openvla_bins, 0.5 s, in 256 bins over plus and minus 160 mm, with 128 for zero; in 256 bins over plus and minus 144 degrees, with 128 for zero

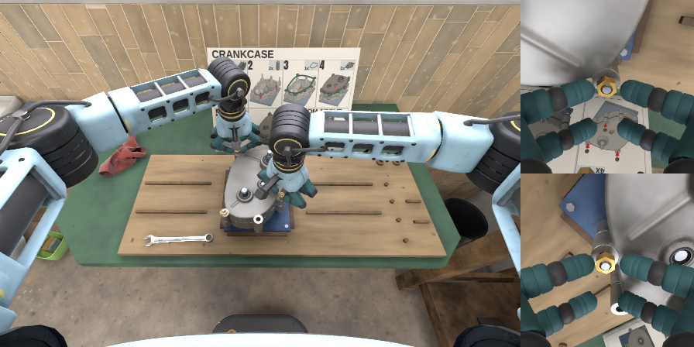R 62 46 580, 6 52 85, -74 -55 39, 17, tips 19 -17 109, 19 17 108, -19 17 109, -19 -16 109. L -64 -70 658, -1 50 86, -99 10 -7, 18, tips 19 17 109, 19 -17 109, -19 -16 109, -19 16 109. Base. Head 0 55. Camera 606, 0 -57 -82

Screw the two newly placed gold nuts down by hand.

129 128 128 128 128 128 14 128 134 128 128 123 127 128 123 128 128 133 128 129 128 129 128 128 128 12 128 122 128 128 134 128 128 133 128 128 123 128 128 128 128 128 128
